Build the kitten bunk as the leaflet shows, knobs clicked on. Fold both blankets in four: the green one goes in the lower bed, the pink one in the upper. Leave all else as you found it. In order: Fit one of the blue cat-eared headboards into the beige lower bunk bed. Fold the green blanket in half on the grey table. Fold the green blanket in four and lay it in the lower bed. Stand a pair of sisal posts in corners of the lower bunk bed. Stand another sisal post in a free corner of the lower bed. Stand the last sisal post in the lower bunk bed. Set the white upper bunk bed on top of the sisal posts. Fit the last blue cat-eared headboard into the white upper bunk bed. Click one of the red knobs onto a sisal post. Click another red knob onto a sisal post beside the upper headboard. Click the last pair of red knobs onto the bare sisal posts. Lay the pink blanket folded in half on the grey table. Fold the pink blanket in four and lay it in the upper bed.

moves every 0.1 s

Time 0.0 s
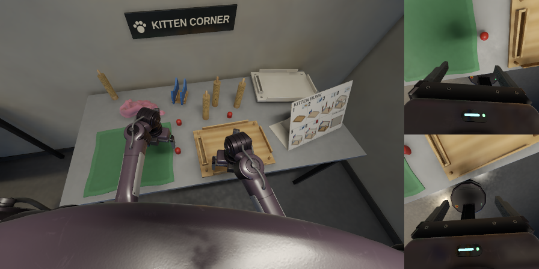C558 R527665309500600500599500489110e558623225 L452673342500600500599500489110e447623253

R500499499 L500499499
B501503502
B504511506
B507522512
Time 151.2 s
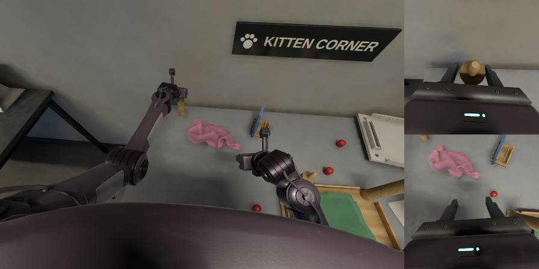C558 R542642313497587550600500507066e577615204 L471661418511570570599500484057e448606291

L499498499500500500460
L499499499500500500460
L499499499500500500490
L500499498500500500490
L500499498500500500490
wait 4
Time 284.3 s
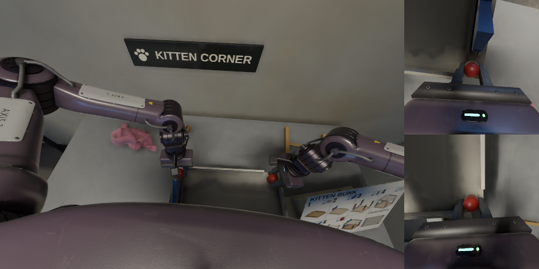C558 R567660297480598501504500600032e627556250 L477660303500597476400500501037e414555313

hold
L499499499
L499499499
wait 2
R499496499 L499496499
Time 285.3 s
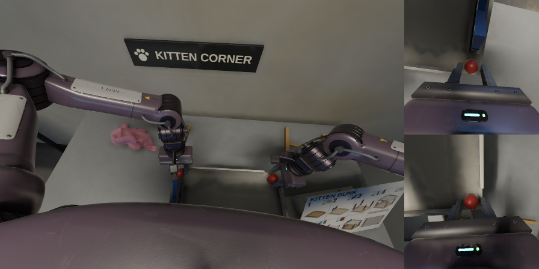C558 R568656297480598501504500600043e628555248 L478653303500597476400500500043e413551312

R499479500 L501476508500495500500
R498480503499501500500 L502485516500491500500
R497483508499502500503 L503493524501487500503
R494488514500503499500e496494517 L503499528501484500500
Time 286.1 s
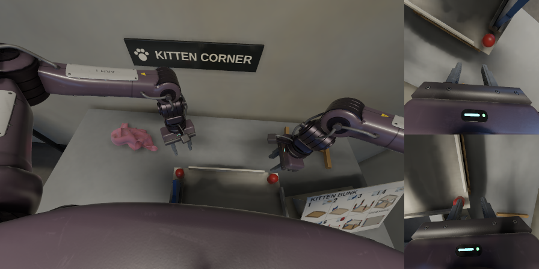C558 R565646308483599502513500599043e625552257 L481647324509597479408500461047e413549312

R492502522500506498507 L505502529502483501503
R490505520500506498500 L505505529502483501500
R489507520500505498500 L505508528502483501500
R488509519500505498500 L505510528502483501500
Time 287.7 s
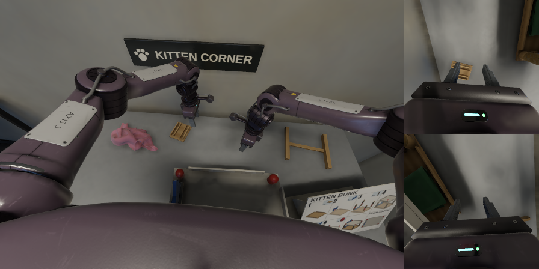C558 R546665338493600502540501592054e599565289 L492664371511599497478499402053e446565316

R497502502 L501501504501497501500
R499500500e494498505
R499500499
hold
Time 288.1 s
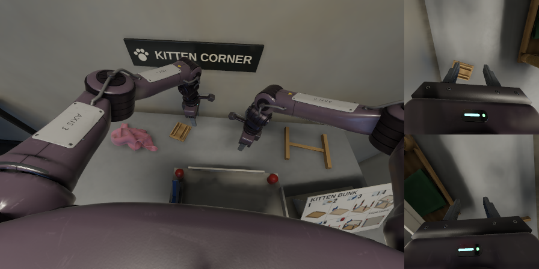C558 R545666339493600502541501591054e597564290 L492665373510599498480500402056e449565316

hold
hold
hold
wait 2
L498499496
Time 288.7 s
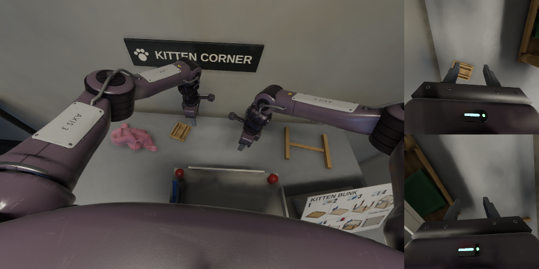C558 R545666339493600503541501591054e597564290 L492665373510599498480500402056e449565316

hold
hold
hold
B500502500
B500507500
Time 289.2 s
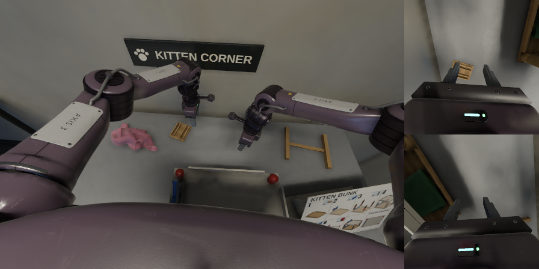C558 R545666339493600503541501591054e597564290 L492665373510599498480500402056e448565316

B499515500
B499523500
R495498499500500499500 B499531500
B499538501
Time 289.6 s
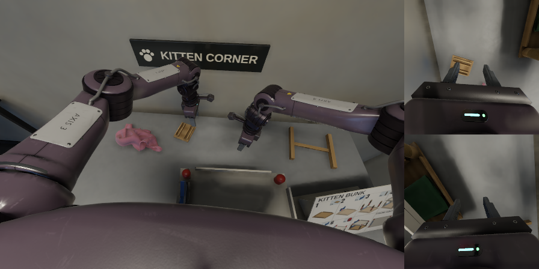C558 R544666340493600503541501591054e595564291 L491665373510600498480500402056e447565316

B498544501
B498549500
B498554500
B498558500
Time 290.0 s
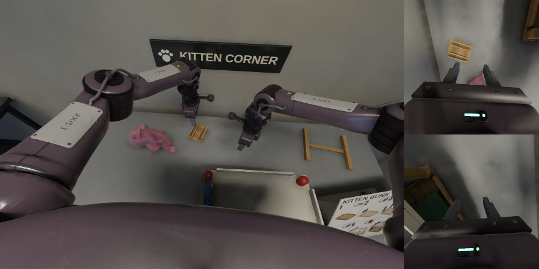C558 R545666340493600502541500591054e597564291 L492665373510599498480500402056e448565316

B497560500
B497562501
L498499497 B497564501
B498564500
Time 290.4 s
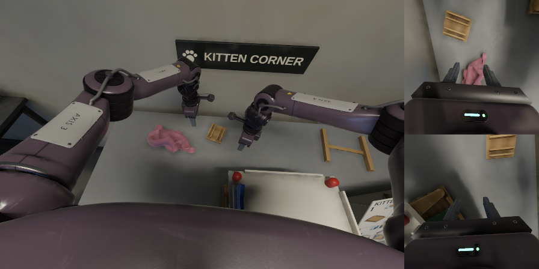C558 R545666339493600502541500591054e597564291 L492665373510599498480500402056e448565316

B498562500
B498561501
B498558500
B498554500
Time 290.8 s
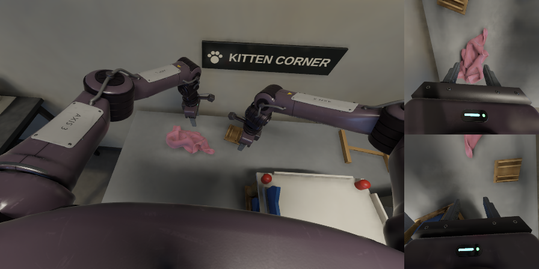C558 R546666339494600502541500591054e598564290 L493665373510599498480500402056e449565316

B498549500
B498544501
B498538500
B499531500
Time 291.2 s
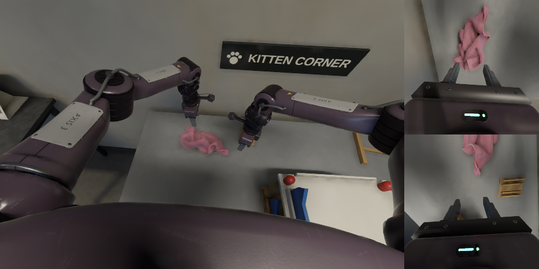C558 R546666339494600502541500591054e598564290 L493665373510599498480500402056e450565316

B499524500
B499516500
B500508500
hold
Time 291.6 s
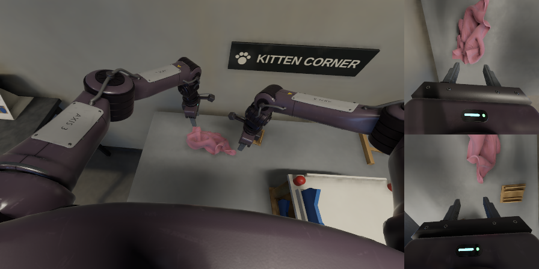C558 R546666339494600502541500591054e599564290 L493665373510599498480500402056e450565316

hold
hold
hold
hold
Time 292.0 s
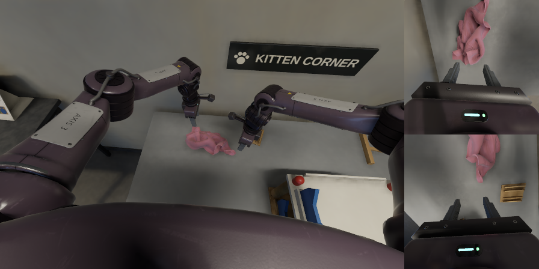C558 R545666339493600502541501591054e597564291 L492665373510599498480500402056e448565316

hold
hold
hold
hold
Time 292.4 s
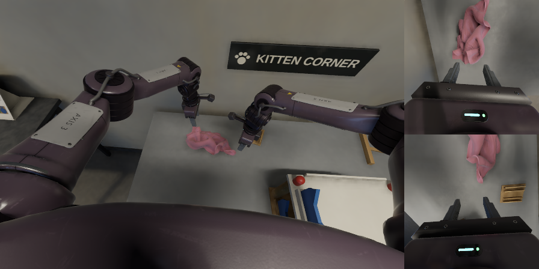C558 R546666339493600502541500591054e597564291 L492665373510599498480500402056e449565316

R498498500500501501500 L497497497500500499500
R495497502499503503500 L494495496500499498497
R490496505498505505500 L489492495500498497500
R486495507498507507497 L486489493500497496500
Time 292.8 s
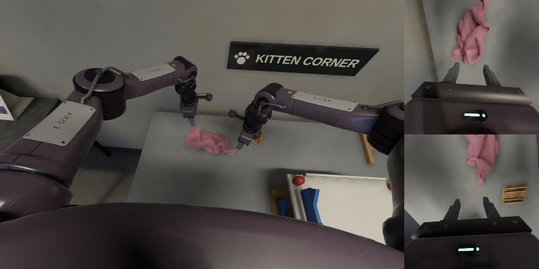C558 R543666341489599501544504589054e596565291 L490663372513599498482501402056e442564316

R484494510498509508500 L483487493499496494500
R482493511497510510500 L482485492499496493500
R481492512496511511500 L481484492499496493500
R481491512497511511500 L481484492499496493500
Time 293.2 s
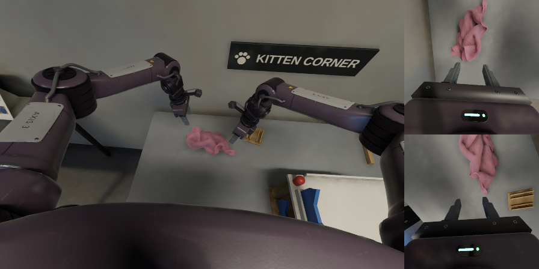C558 R536663347475597499556515581051e595567291 L483657370522598498488501401053e426562314

R482492512497511510500 L481485492499497493500
R482492512496511510497 L482485491499496493497
R481492513497511511500 L482485491499496493500
R482492513497511511500 L482485492499496493500
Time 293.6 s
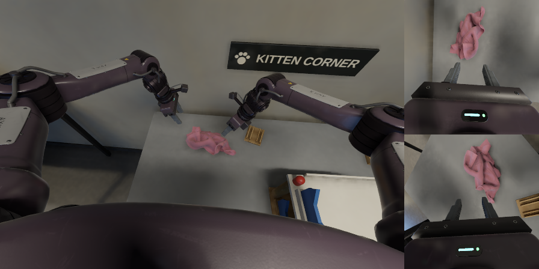C558 R528660353459591500566529570048e592570292 L475651367533595499494501400053e411561309

R483492513497511511500 L482485492500496493500
R482491513497511511497 L483485491500495493500
R482491512497511511500 L484486491500495492500
R482491513497511511500 L484486491500495492500
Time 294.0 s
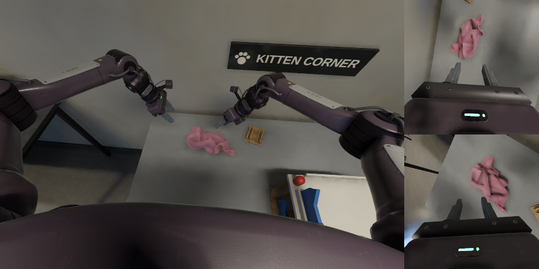C558 R520656360445583504570544556045e590574292 L467644364543590501502501400050e398560301

R483492513496511510500 L484487491500495492500
R483491513496511510497 L485487491501495492500
R484491513497510510500 L485487491501495492500
R485492512498510510500 L486487492500496492500
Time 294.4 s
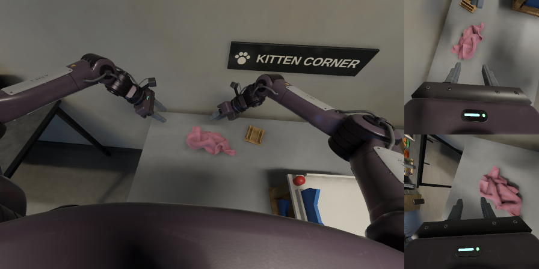C558 R512652366434574509570558541042e586577293 L460639361553584506510501400050e388560292

R488493510498509509500 L489489493500496493500
R490494508498507507500 L492492493500497495500
R493495505499505505500 L495494495501498496500
R497497502499503503500 L496496497
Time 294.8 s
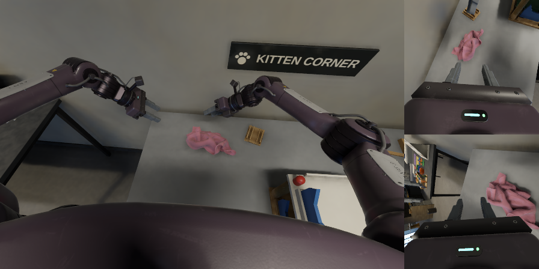C558 R507650371427567515568566532042e584580292 L455635358560579509515500401050e383559285

R500498500 L499497498500499499500
hold
hold
hold
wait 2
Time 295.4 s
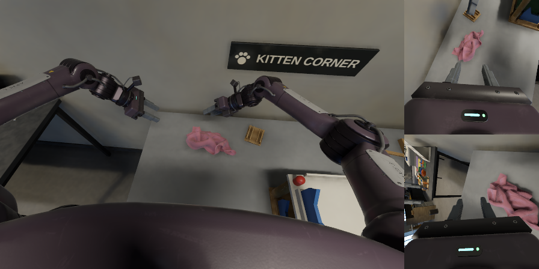C558 R507650371427566515567567531042e584581292 L455635358561579509515500401050e382559284

R502499497 L502499499
L503499500
hold
hold
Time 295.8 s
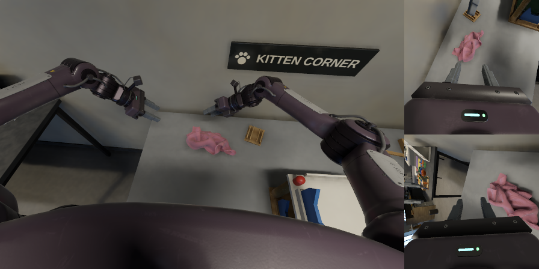C558 R507650371427566515567567531042e584581292 L455635359561579509515500401050e382559285

hold
L501500498
R501503498e499501502 L501504498e503502504
R501509498e499507502 L501510498e503509505
R502516498e497515502 L501515499e503517504
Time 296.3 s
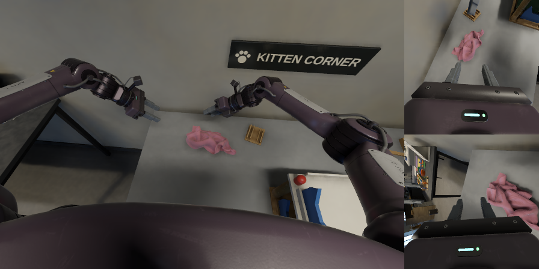C558 R507650371427566516567567531042e585580293 L455635359561579509515500401050e382558285

R501521498e495520502 L501520499e503522504
R500525498e494523502 L501525499e503524504
R500525498e494523502 L501525498e503525504
R501523498e495522502 L501523498e503524504
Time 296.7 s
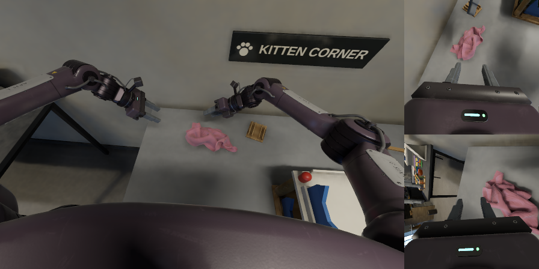C558 R507651371427566515567567531042e584580292 L455636359561579509515500401050e383559285

R501521498e496521502 L501521498e503523504
R501521498e496521502 L501521499e503523504
R501520499e496521502 L501520499e503523504
R501520499e496521502 L501520499e503523503
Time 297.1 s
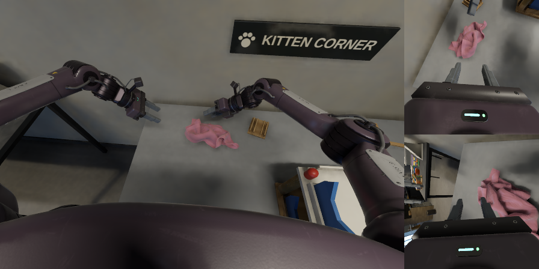C558 R507652371427566515567567531042e584580293 L455636359561579509515500401050e383559285

R501520499e496521502 L500520498e502523503
R501521498e496521502 L500521498e503523503
R500520498e496521501 L501520499e503522504
R501520498e497521501 L501520499e503522504
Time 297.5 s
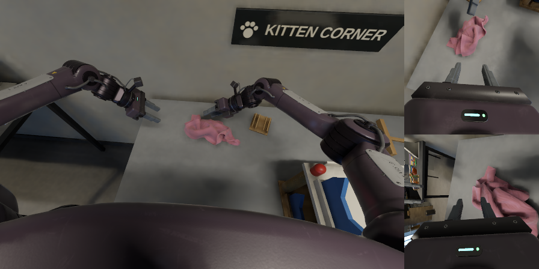C558 R507651371427566515567567531042e584580293 L455636359561579509515500401050e383559285

R501516498e498520501 L501516499e502521503
R501511498e499515501 L501511498e502517503
R501505498e498507502 L501505498e502509503
R501500499
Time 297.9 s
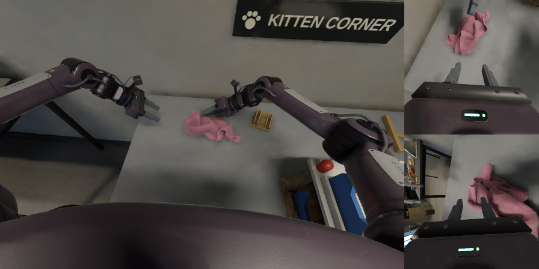C558 R507650371427566515567567531042e585580292 L455634359561579509515500401050e382558285

hold
L501499499
hold
hold
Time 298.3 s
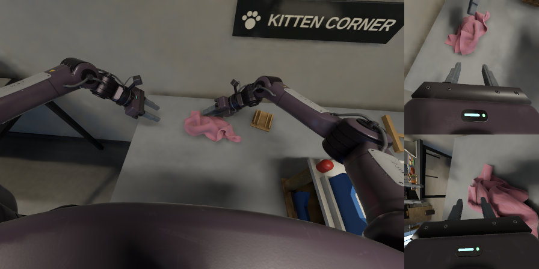C558 R507650371427566515567567531042e585580293 L455634359561579509515500401050e382558285

R499502499
R496505499500500500504
R492508500
R488510501501500500506
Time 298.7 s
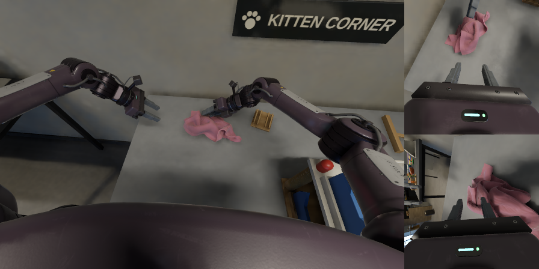C558 R505652372427567515567567531042e582580294 L455634359561579509515500401050e382558285

R487512502
R487512502
R487512502
R487512501500501500500
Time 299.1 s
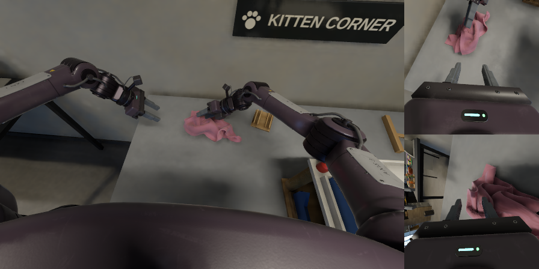C558 R499658373427566516567567531048e574582295 L455634359561579509515500401050e382558285

R487511501
R487511501
R489509500
R493506500
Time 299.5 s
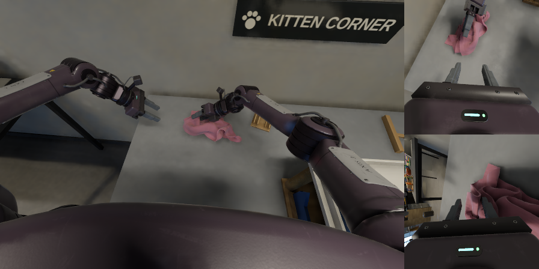C558 R493663375427566516568567531048e564583297 L455634359561579509515500401050e382558285

R497503499
hold
hold
R501498497500500500495
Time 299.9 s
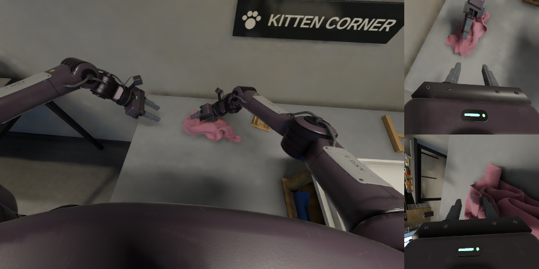C558 R492664375427566516568567531048e562583297 L455634359561579509515500401050e382558285

R500499497
hold
hold
R501499497500500500490
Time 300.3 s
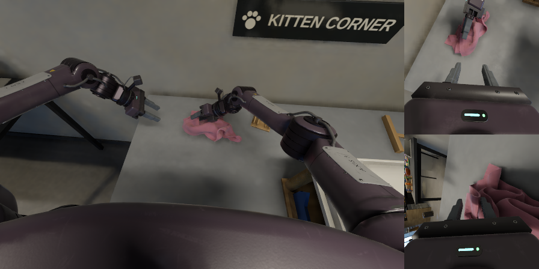C558 R492664375427567516568567531043e562583297 L455635359561579509515500401050e383558285

hold
hold
R501499498500500501491
R502500498
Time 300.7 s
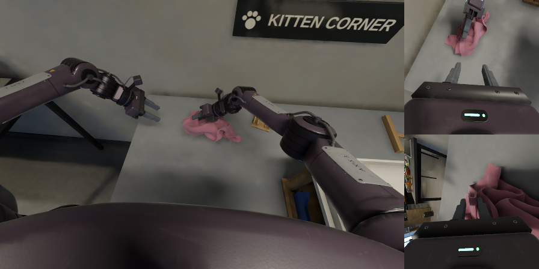C558 R492664375427566516567567531024e561583297 L455634359561579509515500401050e382558285

hold
hold
R500498497500500500490
R501499497
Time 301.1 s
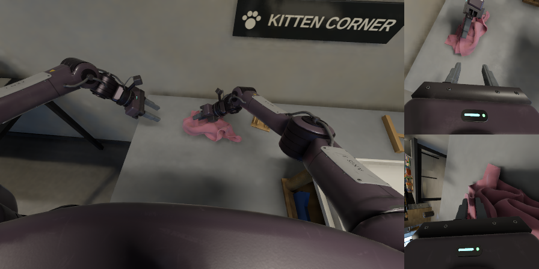C558 R492665375427566516567567531014e560583297 L455635359561579509515500401050e382558285

hold
hold
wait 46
R501499497500500500493
hold
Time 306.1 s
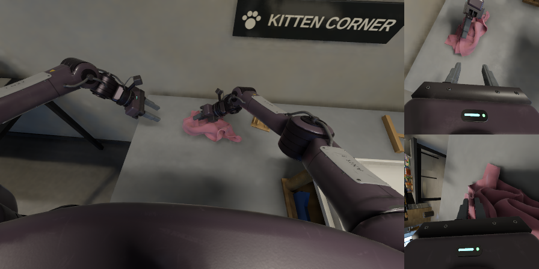C558 R493665375427566516567567530014e560583297 L455635359561579509515500401050e382558285

hold
R501498498
hold
hold
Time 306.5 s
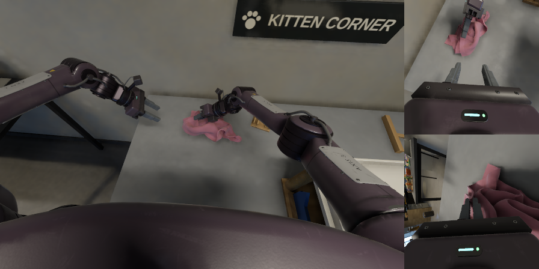C558 R492665376427566516567567530006e559583298 L455635359561579509515500401050e383558285

hold
R501499497
hold
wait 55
R501498496
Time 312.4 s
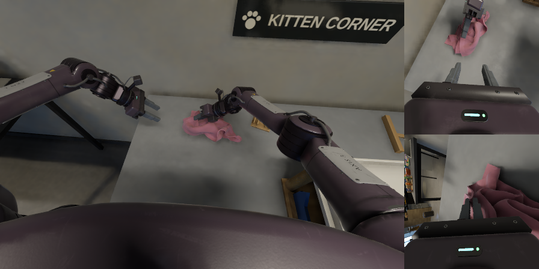C558 R492665376427566516567567530006e559583298 L455635359561579509515500401050e383558285

hold
hold
hold
R501497497
R501493497e497494501 L501495499e503497504
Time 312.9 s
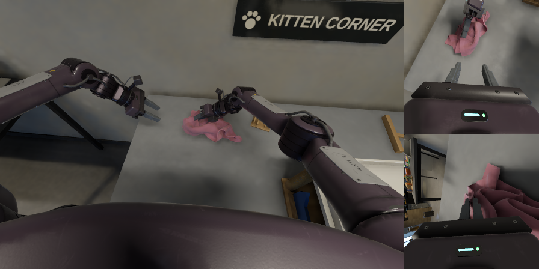C558 R493665375427566516568567530006e560583297 L455635359561579509515500401050e383558285

R501488497e496488501 L501488499e503491504
R501482497e495482501 L501482498e503485503
R501477496e497480501 L501478497e502481503
R501473497e500479501 L501475498e502480503
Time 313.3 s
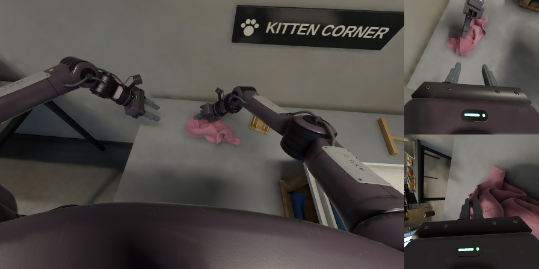C558 R492664375427566516567567531006e562584297 L455633359561579509515500401050e382559285

R501476497e498480501 L501477499e503481504
R501479497e495480501 L501480499e503482504
R501480497e494480501 L500480499e503482504
R501480497e493480501 L500481499e503482504
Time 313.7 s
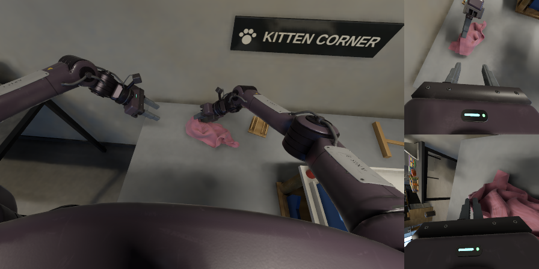C558 R493663375427566516567567530006e563584297 L455633359561579509515500401050e382559285

R501480497e494480501 L501481499e503482504
R500480497e493480501 L502481498e503483504
R501480497e494480501 L501480498e503483503
R501479497e494480501 L501480498e503482504
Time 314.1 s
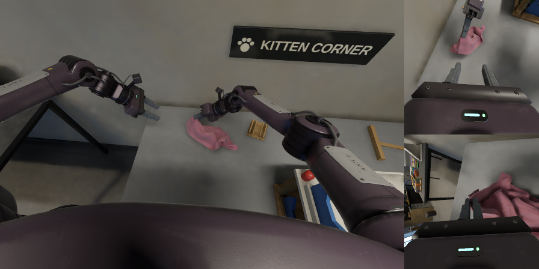C558 R493663375427566516568567531006e563584297 L455633359561579509515500401050e382559285

R501480497e493480501 L501481499e503482504
R501480497e493480501 L501481499e503482504
R501481497e493480501 L501481498e503483504
R501480497e494480501 L501480498e503482504
